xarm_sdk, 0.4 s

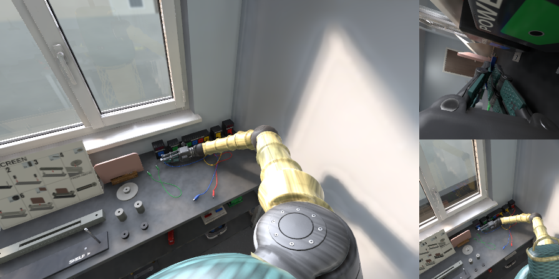R 827 -385 45, 44 90 -4, -2 -3 -100, 7. Camera 110 -60 845, 54 -53 -66, -70 -72 0
arm.set_servo_cartesian([826.8, -384.7, 45.1, -92.3, 0.3, -26.3])
arm.set_gripper_position(52)

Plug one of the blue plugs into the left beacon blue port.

arm.set_servo_cartesian([838.3, -387.6, 44.5, -90.8, 1.4, -26.3])
arm.set_gripper_position(0)
